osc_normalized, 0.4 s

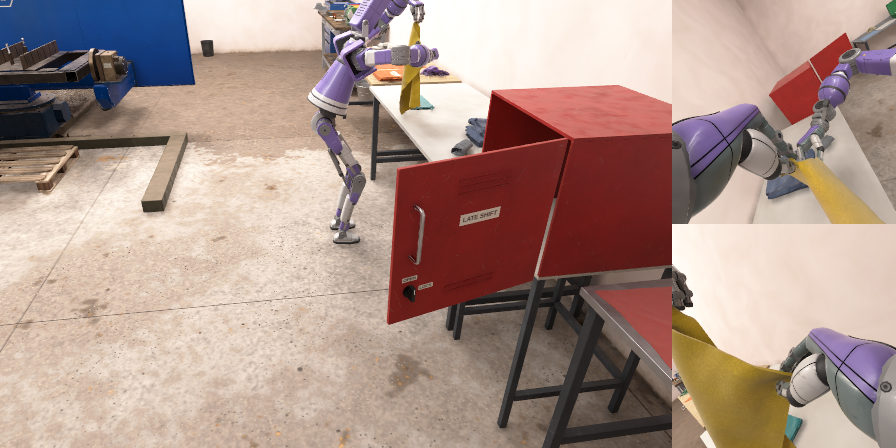R 466 -41 1204, -12 91 -40, 94 23 24, 0, tips 16 44 121, 21 59 124, 4 58 124, -12 56 122. L 429 75 1382, 10 -33 -94, -27 90 -34, 0, tips 16 -39 125, 25 -49 125, 4 -48 126, -13 -47 122. Base. Camera -421 -2877 1742, 11 86 -50, 99 -12 0

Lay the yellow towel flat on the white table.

[-0.004, -0.087, 0.053, -0.110, -0.170, -0.141, 1.00, 0.003, 0.007, -0.002, 0.000, 0.000, 0.000, 0.000, 0.000, 0.000, 0.000, 0.000, 0.000, 0.003, 0.035, -0.051, 0.017, 0.017, 0.306, 1.00, 0.000, 0.000, 0.000, 0.000, 0.000, 0.000, 0.000, 0.000, 0.000, 0.000, 0.000, 0.000, 0.000, 0.000, 0.000]
